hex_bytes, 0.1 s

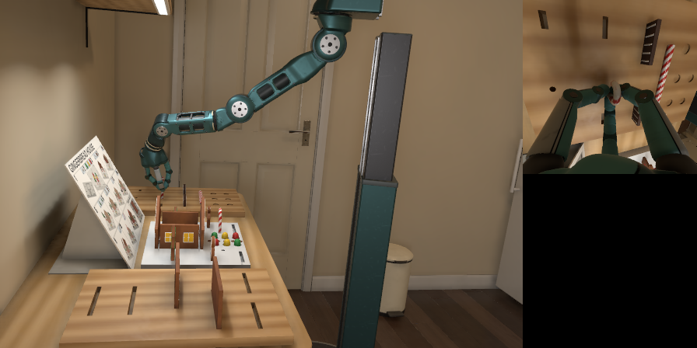R -324 448 1636, 23 95 23, 94 -15 -30, 4, tips 0 -10 152, 8 4 152, -11 6 152. Base. Camera 513, 2 22 97, 100 -7 0

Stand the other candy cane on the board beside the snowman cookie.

80980E7BA7F87FB81BFFF800800800800800800800800800800800800
